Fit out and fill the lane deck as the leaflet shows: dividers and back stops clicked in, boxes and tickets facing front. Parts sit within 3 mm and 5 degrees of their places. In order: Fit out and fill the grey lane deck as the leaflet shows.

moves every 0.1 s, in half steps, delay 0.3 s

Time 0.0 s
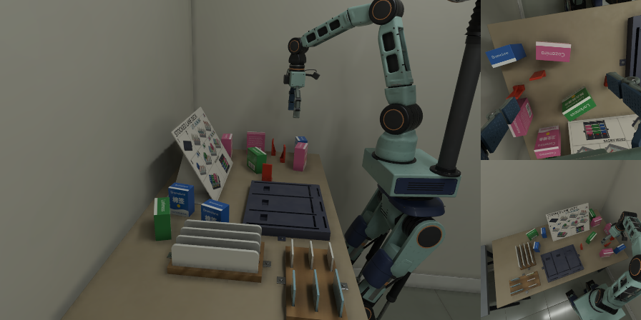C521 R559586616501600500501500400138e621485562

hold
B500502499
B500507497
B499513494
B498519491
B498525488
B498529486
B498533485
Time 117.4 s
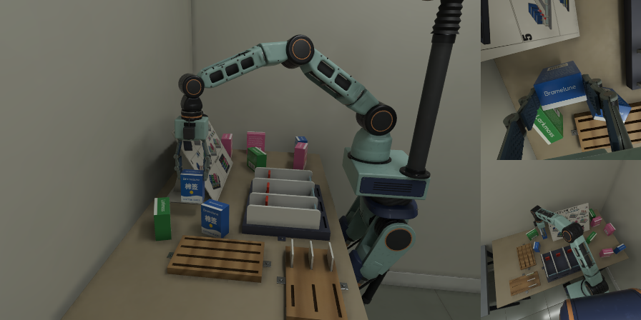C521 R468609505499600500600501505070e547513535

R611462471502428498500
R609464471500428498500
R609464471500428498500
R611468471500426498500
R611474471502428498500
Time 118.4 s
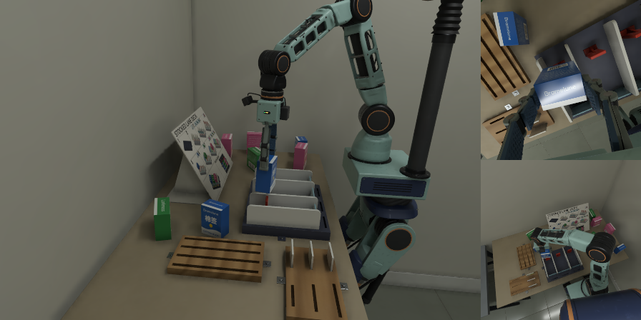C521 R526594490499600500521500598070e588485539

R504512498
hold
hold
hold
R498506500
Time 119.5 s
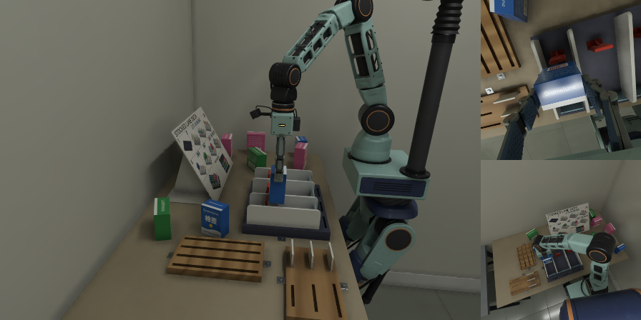C521 R530602489500600500512500599070e584486539

R500546500
R496544500
R496536500
R496526502
R498518500
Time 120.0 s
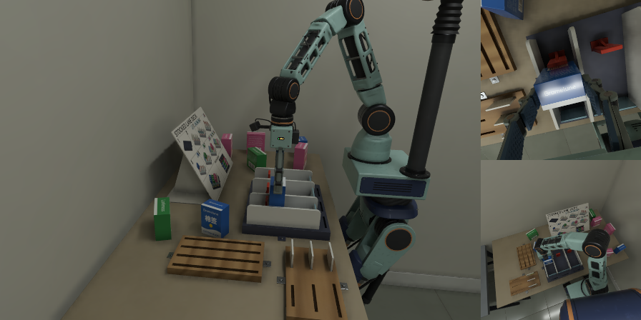C521 R530613489500600500511499599070e576490538

R500510500
R500506500
hold
hold
R500500500
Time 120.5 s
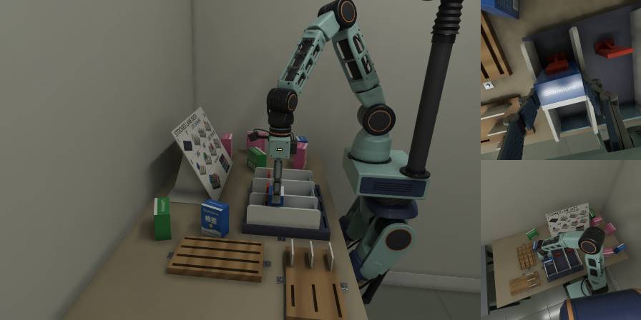C521 R529619489500600501511499599070e573491538

hold
hold
hold
R500500500500500500510
hold
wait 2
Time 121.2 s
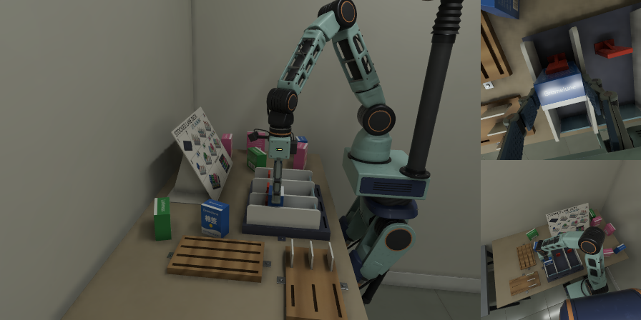C521 R529619489500600501511499599073e573491538

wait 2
R500488500
R500476500
R500462500500502500500
R496454498500506500503
R477454495500528500503
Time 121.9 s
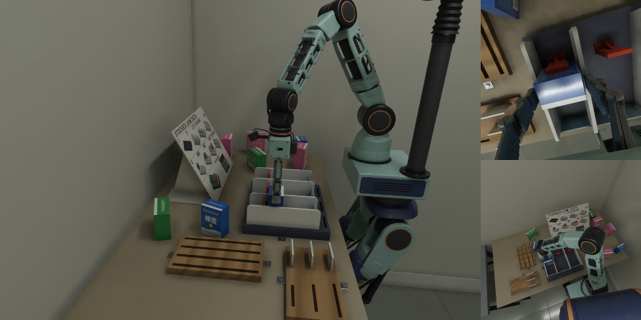C521 R529617489500600500511500599080e575490538

R454462489500554498505
R438480487500572498500
R432496486500580500504
R432504484500584500500
R432510484500584500500
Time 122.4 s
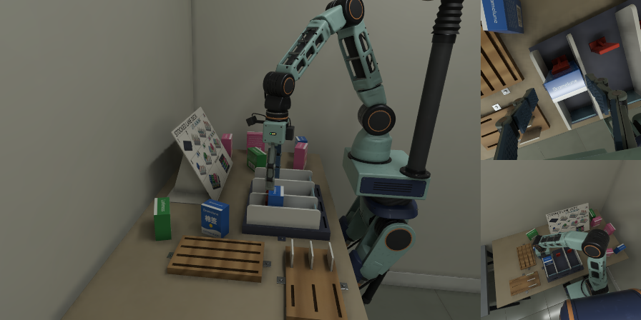C521 R522606488500600500539500592085e576490537

R430514484500584500503
R430516484500584500500
R430516484500584502500
R430516484500584502500
R434516484500580502500
